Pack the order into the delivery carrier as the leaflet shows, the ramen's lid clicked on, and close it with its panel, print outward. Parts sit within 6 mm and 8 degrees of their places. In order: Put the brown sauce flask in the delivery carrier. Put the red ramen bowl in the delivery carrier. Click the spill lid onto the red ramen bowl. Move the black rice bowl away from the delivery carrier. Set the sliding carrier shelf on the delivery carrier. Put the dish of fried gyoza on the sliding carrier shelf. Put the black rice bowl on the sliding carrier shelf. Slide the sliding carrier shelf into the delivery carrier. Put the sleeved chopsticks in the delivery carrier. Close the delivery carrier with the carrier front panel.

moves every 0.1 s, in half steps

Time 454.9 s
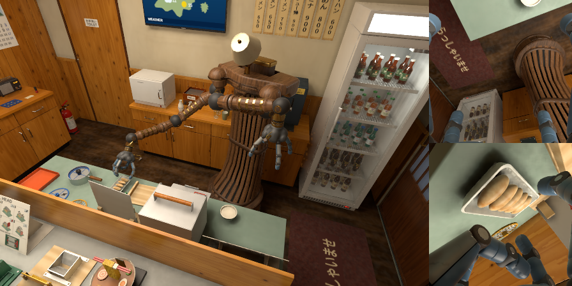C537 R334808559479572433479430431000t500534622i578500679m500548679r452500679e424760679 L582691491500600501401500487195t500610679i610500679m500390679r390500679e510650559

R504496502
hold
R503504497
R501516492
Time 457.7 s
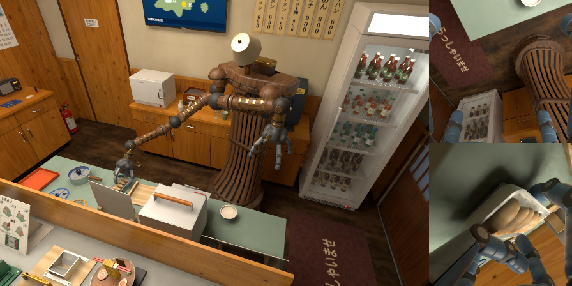C537 R332821553479573435478432430000t500533628i565500680m500548679r462500686e424756668 L582692491500600501401500487195t500610679i610500679m500390679r390500679e510651559

R503466503t500502493e492492509
R504440502t500503486
R504436502t500504483i490502499r510503497
R504452502t500503491
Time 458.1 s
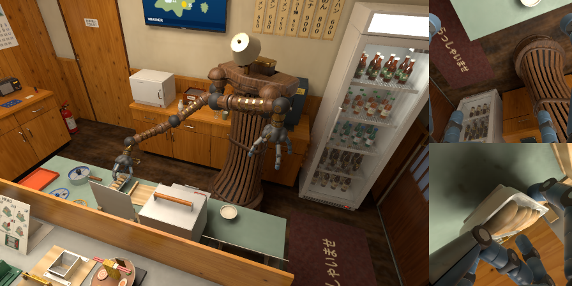C537 R332811553479573435478431431000t500536612i563498680m500548679r460499687e423756672 L582691492500600501401500487195t500610679i610500679m500390679r390500679e510650559

R503472500t500502503i491503499r511502497
Rt500499508
hold
hold
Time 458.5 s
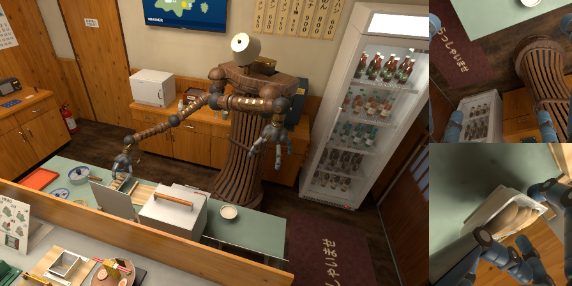C537 R332810553479573435478431431000t500537618i563499681m500548679r460499687e422755672 L582692491500600501401500487195t500610679i610500679m500390679r390500679e510650559

hold
hold
R504494502
R504492502
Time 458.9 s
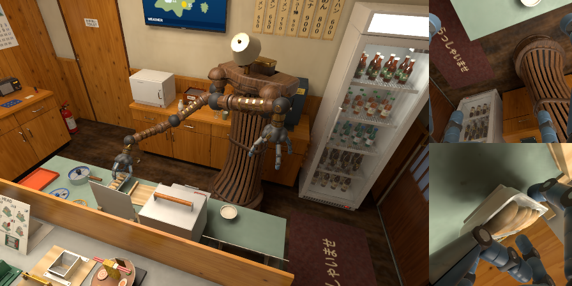C537 R332809553479573434478431431000t500536619i563499681m500548679r460499687e422755673 L582691492500600501401500487195t500610679i610500679m500390679r390500679e510650559

hold
hold
hold
R523488499
R543480494
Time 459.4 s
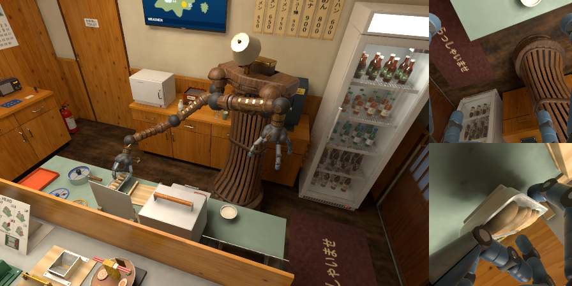C537 R334809553479573434478431431000t500536619i563499681m500548679r460499687e423756674 L582691491500600501401500487195t500610679i610500679m500390679r390500679e510650559

R570468489497500500500
R592460486
R604456486e525536523
R606456484e524530519
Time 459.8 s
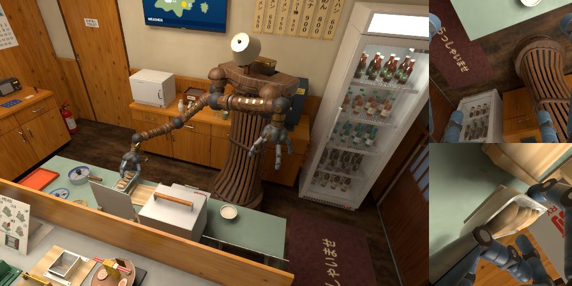C537 R352801550479572434478431432000t500536619i563499681m500548679r460499687e429765680 L582691492500600501401500487195t500610679i610500679m500390679r390500679e510650559

R605458483
R606460481497498500500
R607458483
R606458484
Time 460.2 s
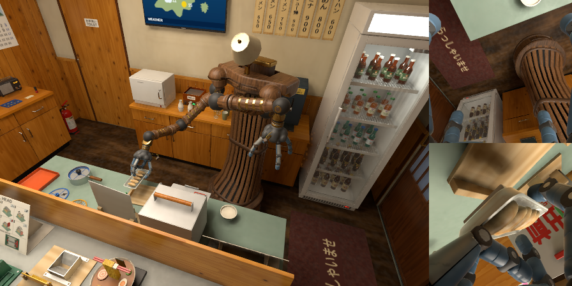C537 R374792547478571433478430432000t500536619i563499681m500548679r460499687e436773682 L582692491500600501401500487195t500610679i610500679m500390679r390500679e510650559

R606460484e519516491
R607462483e518514490
R606464481497498500500e519516486
R609466482
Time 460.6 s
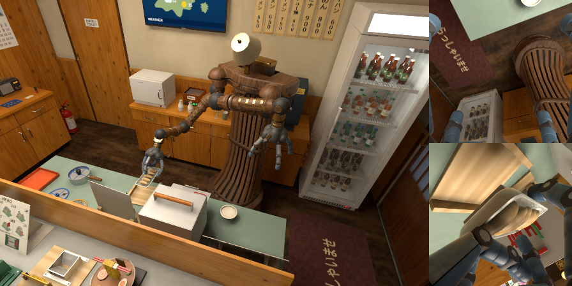C537 R397784543478571433478429433000t500536619i563499681m500548679r460499687e441777681 L582692491500600501401500487195t500610679i610500679m500390679r390500679e510650559

R609468482
R608468480497500500500
R609472479
R611476478497498500500e517506471
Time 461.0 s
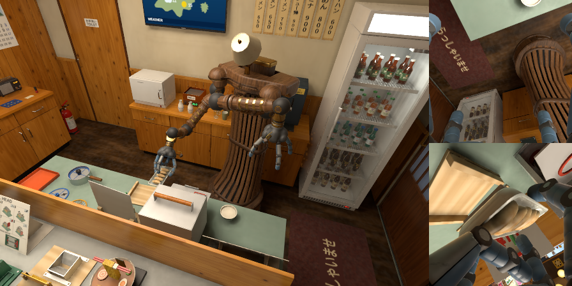C537 R420778539478570432478429434000t500536619i563499681m500548679r460499687e447781676 L582692491500600501401500487195t500610679i610500679m500390679r390500679e510651559

R611478478497498500500e516504470
R609478479496500501500e519504467
R608484477
R606488476496500501500
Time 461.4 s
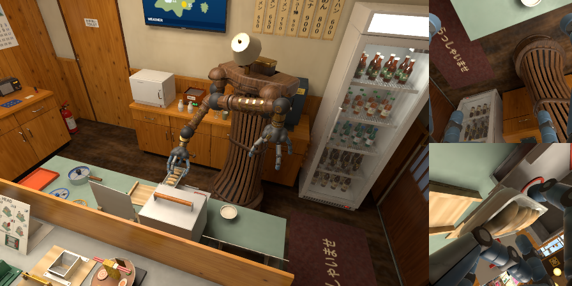C537 R444774534478569431479427435000t500536619i563499681m500548679r460499687e452782670 L582692491500600501401500487195t500610679i610500679m500390679r390500679e510651559

R609494473
R609498473496498501500
R608502472494498500500e524500460
R605506472494500500500
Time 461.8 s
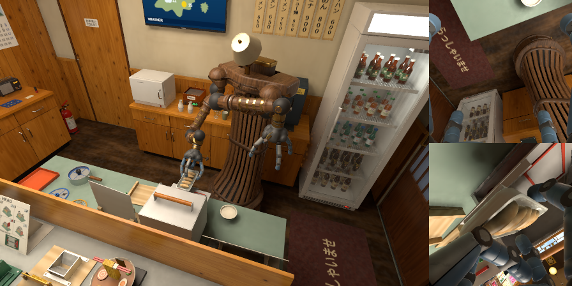C537 R468774527478567429479426436000t500536619i563499681m500548679r460499687e458784661 L582692491500600501401500487195t500610679i610500679m500390679r390500679e510651559

R601512467
R593516461496500501500
R559512449e510484454
R520508435496498501500e492472451
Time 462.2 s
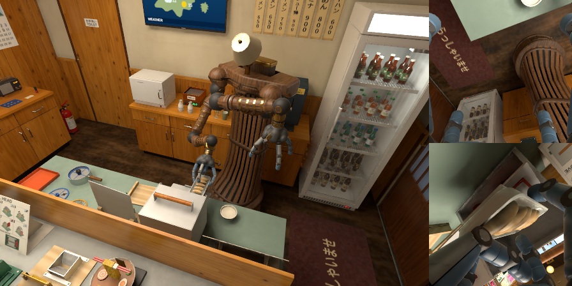C537 R487778517477566428479425438000t500536619i563499681m500548679r460499687e463782650 L582692491500600501401500487195t500610679i610500679m500390679r390500679e510651559

R491502429e485466452
R478500432
R474502437
R478506445
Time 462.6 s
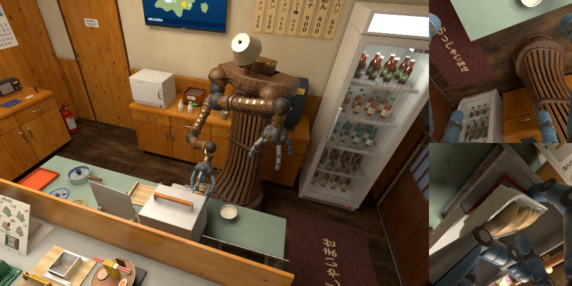C537 R484780501477566428480424438000t500536619i563499681m500548679r460499687e461775640 L582692491500600501401500487195t500610679i610500679m500390679r390500679e510651559

R485508465
R490508485
R495504497
hold
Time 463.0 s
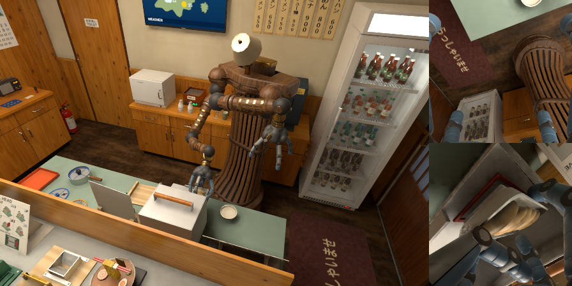C537 R482782496478565428480424438000t500536619i563499681m500548679r460499687e461773637 L582692491500600501401500487195t500610679i610500679m500390679r390500679e510650559

hold
hold
hold
hold
R497496505
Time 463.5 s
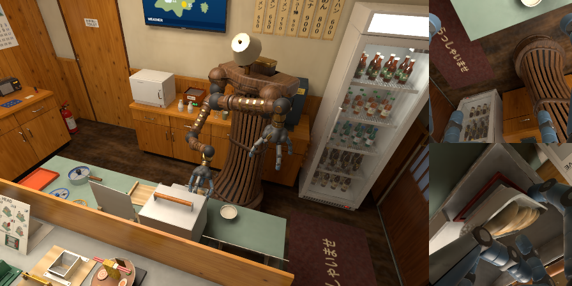C537 R482782496478565427480424438000t500536619i563499681m500548679r460499687e461773637 L582692491500600501401500487195t500610679i610500679m500390679r390500679e510650559

hold
R498496504
hold
hold
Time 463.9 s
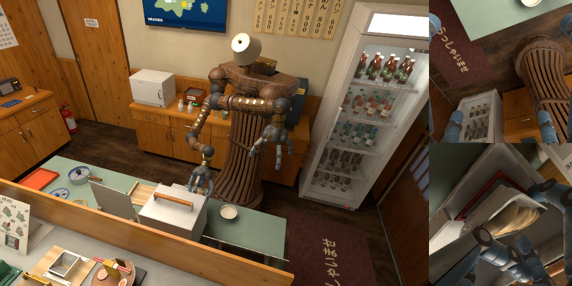C537 R481782496478565427480424438000t500536619i563499681m500548679r460499687e461773638 L582692491500600501401500487195t500610679i610500679m500390679r390500679e510650559

R498496501502502499500
R496498498
R497498500502502499500
R498502504
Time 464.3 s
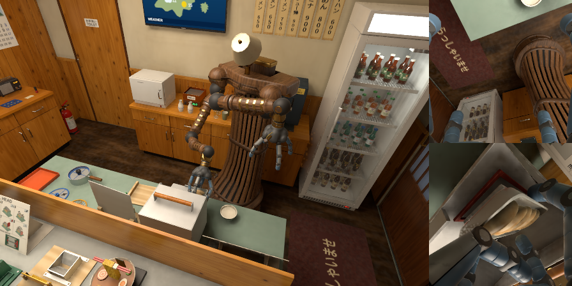C537 R481783495478567429479425437000t500536619i563499681m500548679r460499687e461772636 L582692491500600501401500487195t500610679i610500679m500390679r390500679e510650559

R498506504
R500510503
R501506504
R501504504t500497504
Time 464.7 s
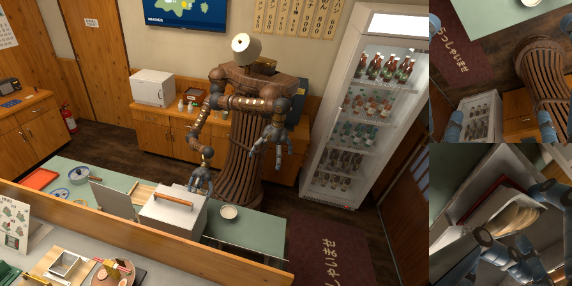C537 R481785495477567429478426437000t500537618i563499681m500548679r460500687e462773637 L582692491500600501401500487195t500610679i610500679m500390679r390500679e510650559

Rt500495507
Rt500493510r511500497
Rt500492511
Rt500493512r511499497
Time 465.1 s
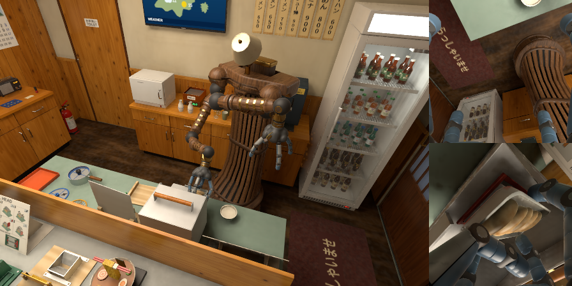C537 R481784496478567429478426436000t500532624i563499681m500548679r460501687e461773637 L582692491500600501401500487195t500610679i610500679m500390679r390500679e510651559

Rt500497509i515500500r496500500
Rt500501503i518500500r493499499
Ri518500500r493499499
R500508500i513500498r493500499
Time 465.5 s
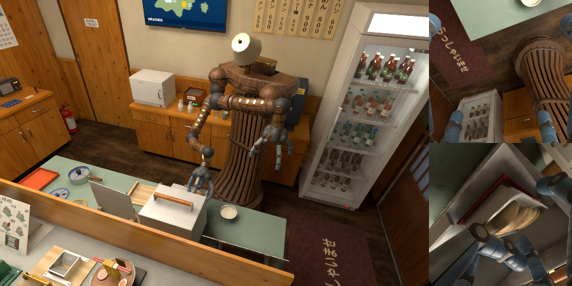C537 R481784496478567429478426436000t500532630i579500681m500548679r455500686e461773637 L582692491500600501401500487195t500610679i610500679m500390679r390500679e510651559

Rt500499502i504500499r498500499
Rt500499503i499500500r501500499
Ri497500500r503500499
Rt500499504
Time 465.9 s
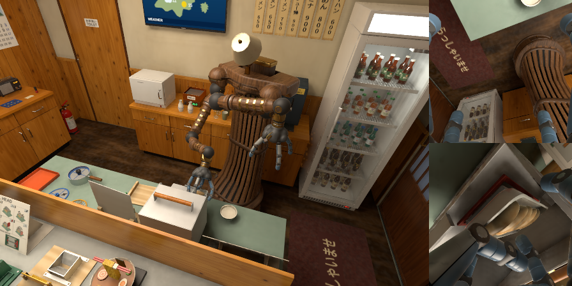C537 R481785496478567429478426437000t500533630i583500680m500548679r454500685e462773637 L582692491500600501401500487195t500610679i610500679m500390679r390500679e510651559

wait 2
Rt500499503
Rt500499503
Rt500499503
R498504501t500499503
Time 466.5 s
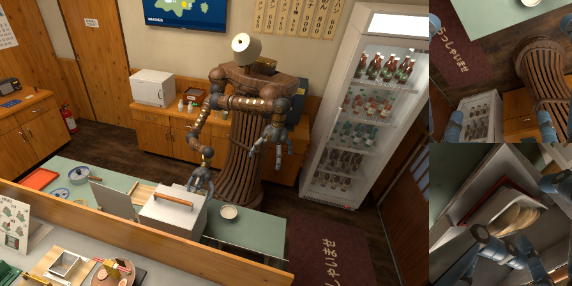C537 R481785495478567429478426437000t500533634i582500680m500548679r455500684e462773637 L582692491500600501401500487195t500610679i610500679m500390679r390500679e510651559

Rt500499503
Rt500500502r499500498
R501494507t500500502e492494499
R502488509t500500502e492494499
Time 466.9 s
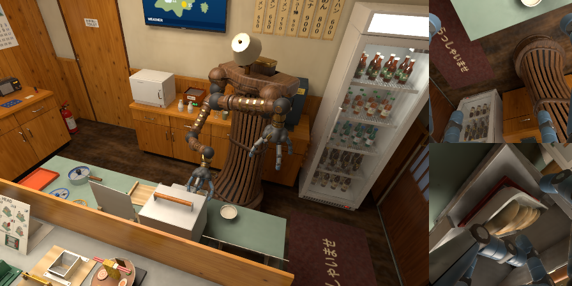C537 R481785496477566429478425437000t500532637i582500680m500548679r455500683e461773637 L582692491500600501401500487195t500610679i610500679m500390679r390500679e510651559

R503476516t500500502r498500499
R507462523i501500499r497500498
R509454535r496500498
R515450545r497500498
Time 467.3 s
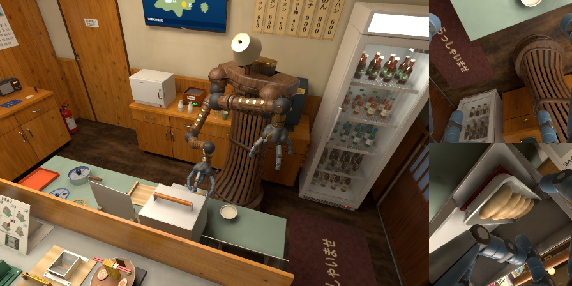C537 R482777501478566428478425437000t500532639i582500679m500548679r451500681e460773638 L582692491500600501401500487195t500610679i610500679m500390679r390500679e510650559

R518452554
R517454559r499500499e492502512
R515466551
R509478535
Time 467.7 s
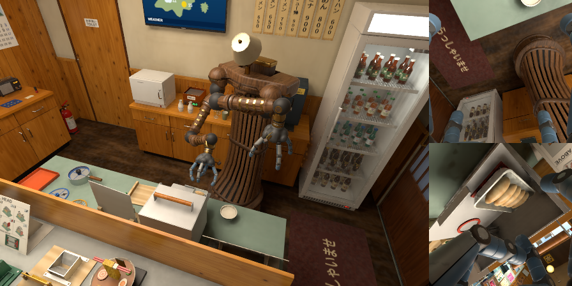C537 R486768512478566428478425438000t500532639i582500679m500548679r450500679e459775641 L582692491500600501401500487195t500610679i610500679m500390679r390500679e510650559

R505488517503500500500
R501494507
hold
hold
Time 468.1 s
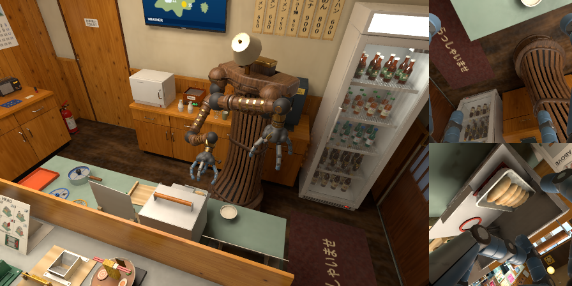C537 R486767513478567429479426437000t500532639i582500679m500548679r450500679e459774641 L582692491500600501401500487195t500610679i610500679m500390679r390500679e510650559

R501498504i492500500m500492500r490500500
Rm500492501r487500501
Rm500492501r487500501
Rm500490499r487500500
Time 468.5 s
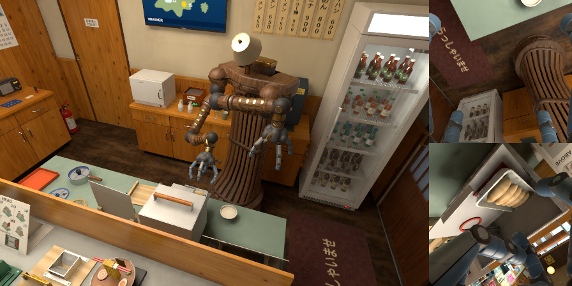C537 R486767514478567429479426437000t500532639i575500679m500539680r437500680e459774641 L582692491500600501401500487195t500610679i610500679m500390679r390500679e510650559

Rm500492499r488500499
Rr490500499
hold
hold
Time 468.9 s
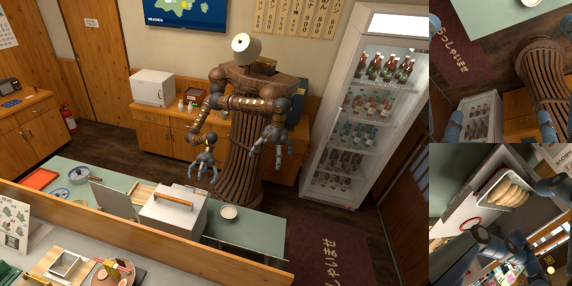C537 R486767513478567429479426437000t500532639i575500679m500533679r426500679e459774641 L582692491500600501401500487195t500610679i610500679m500390679r390500679e510650559

hold
R513508497500498500500
R532518491502494499500
R560524487504490499500
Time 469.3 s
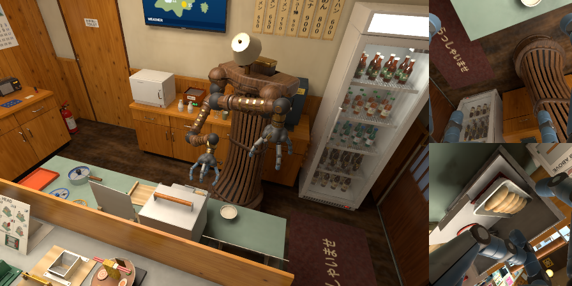C537 R491770512480568429480427435000t500532639i575500679m500533679r425500679e460775640 L582692491500600501401500487195t500610679i610500679m500390679r390500679e510650559

R589522486506486500500
R603514490506484500500e520486462
R605510493506482500500
R600520487506484498500
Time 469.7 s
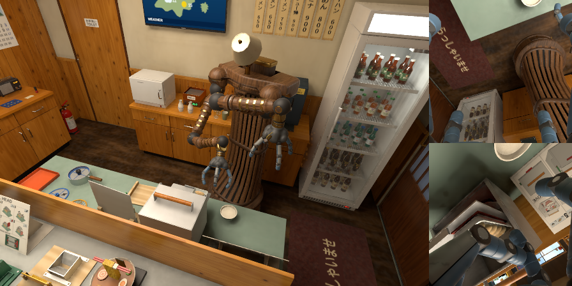C537 R513774509488571431489430430000t500532639i575500679m500532679r425500679e466772633 L582692491500600501401500487195t500610679i610500679m500390679r390500679e510651559

R591538479506486498500
R576558468504486499500
R559572461502488499500e525498483
R544582456502490499500e521498487
